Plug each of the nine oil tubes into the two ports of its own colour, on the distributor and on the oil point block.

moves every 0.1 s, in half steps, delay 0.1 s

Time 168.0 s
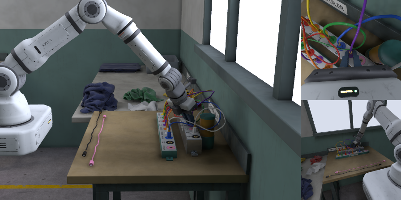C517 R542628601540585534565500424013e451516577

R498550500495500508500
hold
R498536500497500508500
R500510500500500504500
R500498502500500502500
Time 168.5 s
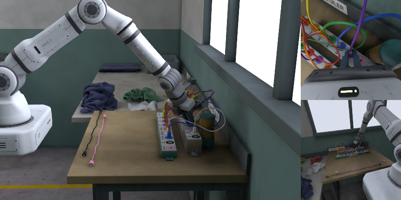C517 R542628601541585534565500424013e452516577

R500496502
hold
hold
R500500500
hold
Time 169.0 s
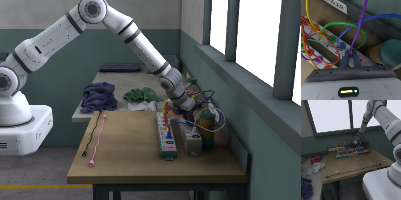C517 R542628601540585534565500424013e451516577

hold
hold
R500500500500500500510
R500500500500500500509
hold
hold
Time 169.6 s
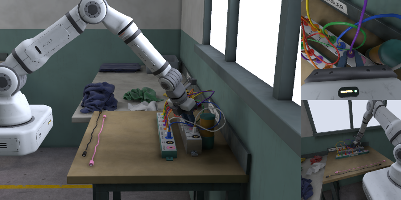C517 R542628601540585534565500424023e451516577

R496490498
R489470491
R482446484500500498500
R480420482501502494500
R482398482499502490500
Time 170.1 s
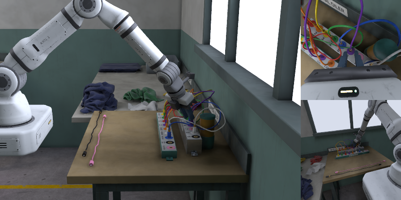C517 R540620598541584534565499424022e447511576

R482386482500502486500
R478382480500502486500
R467386474495500489500
R448404464490498497500
R423438449483496508500
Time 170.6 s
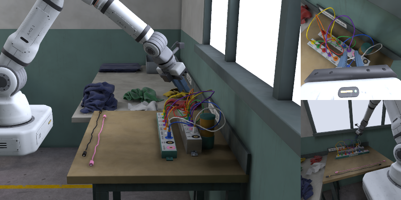C517 R532590592551580532563490423022e428493574

R402474437474494519510
R391510432465494528500
R387536430458494536500
R387552430454494539500
R389560430449494541500
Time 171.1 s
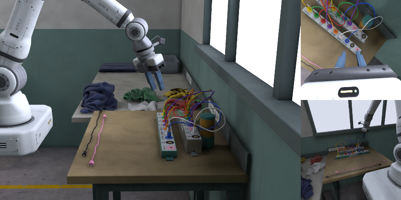C517 R504589575530595508570484431032e410484572

R393566432446492538500
R396570437444488538500
R402572439444486538500
R408574442444482536500
R413576446446476534500
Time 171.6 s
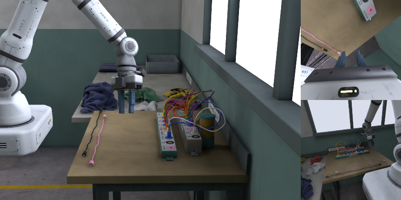C517 R476607557498592460583480448032e413485575

R417576451448470535500
R423574453450466533500
R428568456457466530500
R438562463465466526500
R451554471473470523500
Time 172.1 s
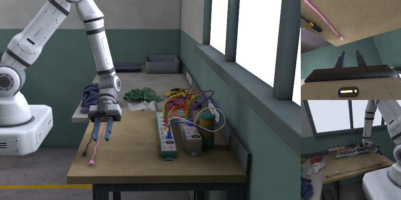C517 R455626544493563423598491483032e433498584

R466542480484480516500
R481528490491488509500
R490512495
hold
hold
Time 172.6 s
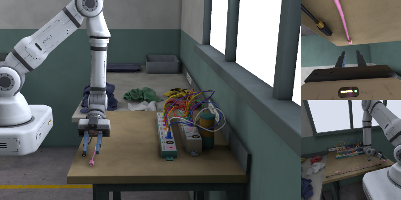C517 R448634540498553415600500498032e445511589

R500516500500494500500
R500530502500488500500
R500536502500490500500
R500534500
R500526498
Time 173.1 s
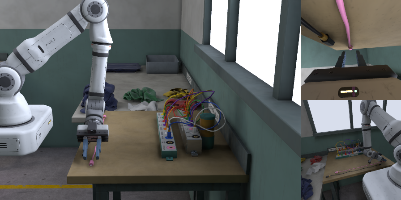C517 R448640540503553415600500504032e449516591

R500518500
hold
hold
R500500500502500500468
hold
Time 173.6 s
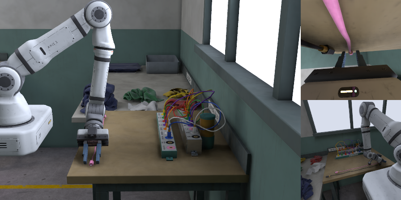C517 R448644540503553415600500504032e453520591

R500500500500500500500
hold
hold
hold
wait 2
R504482498500504500500
